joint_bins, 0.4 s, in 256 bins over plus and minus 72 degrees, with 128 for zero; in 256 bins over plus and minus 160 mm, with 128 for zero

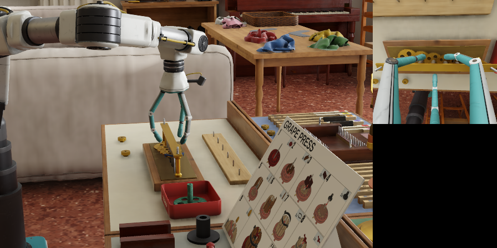R joints 111 57 -113 100 -83 76 -12, 533 -252 99, 0 4 -100, -62 -78 -4, 63, tips 0 -35 199, 30 17 199, -38 22 200. Torso joints 257. Camera 84 -1965 616, 26 93 -26, 96 -28 -2

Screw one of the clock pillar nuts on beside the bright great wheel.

128 128 128 128 128 128 128 86 128 128 128 128 128 128 132 125 128 128
